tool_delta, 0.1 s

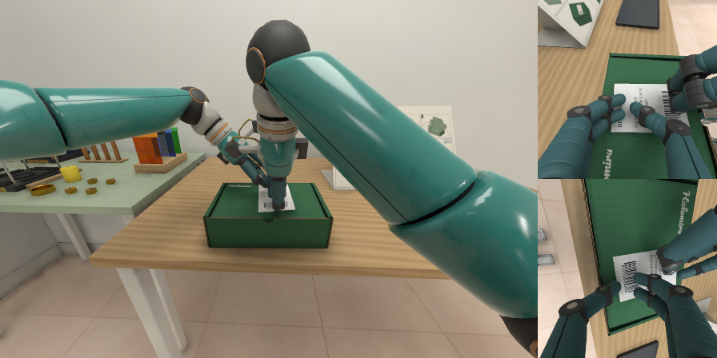R 17 180 317, 3 94 33, 0 -33 94, 16, tips 0 -17 146, 12 16 147, -12 16 147. L 1 183 400, 68 74 3, 0 3 -100, 5, tips 0 12 145, 12 -10 147, -12 -10 146. Base. Head 0 24. Camera 1063, 0 40 92, 100 0 0

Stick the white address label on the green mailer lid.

R498489491500500500505t500496500i500504500m500504500 L494501504498498499515t500500500m500471507 B500500500
